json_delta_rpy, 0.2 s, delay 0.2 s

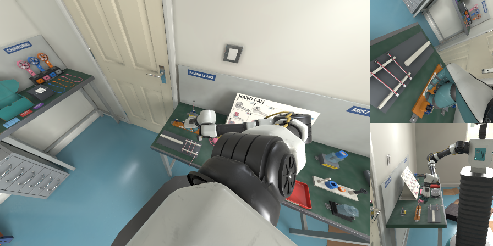R 310 -430 878, 1 -31 -95, 91 40 -11, 0, tips 15 35 123, 16 56 125, 7 43 73, -10 40 65, -21 39 59. Base. Head -48 52. Camera 40 -62 1540, 41 -45 -79, -74 -67 0

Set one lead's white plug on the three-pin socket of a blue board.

{"arm": {"position": {"x": -7.4, "y": 8.7, "z": -4.5}, "rotation": {"roll": -3.2, "pitch": -5.6, "yaw": -4.3}, "grip": 0.02}}
